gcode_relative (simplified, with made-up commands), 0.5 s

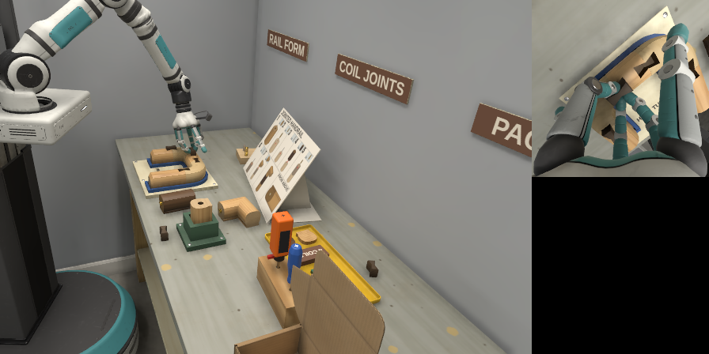R 504 281 871, 20 -24 -95, -92 -39 -9, 9, tips 0 -14 146, 95 -30 143, 7 10 146, -6 10 146, -100 -33 140. Base. Camera 706 -1211 1520, 6 89 -45, 100 -3 7

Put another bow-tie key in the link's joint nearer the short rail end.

G91 G1 X0.0 Y-0.1 Z-2.0 A0.0 B0.0 C0.0 S0.0
M100 (thumb) 0.0 -10.6 7.0
M100 (index) -3.2 0.8 1.7
M100 (middle) 2.5 10.5 6.0
M100 (ring) -3.2 8.0 4.2
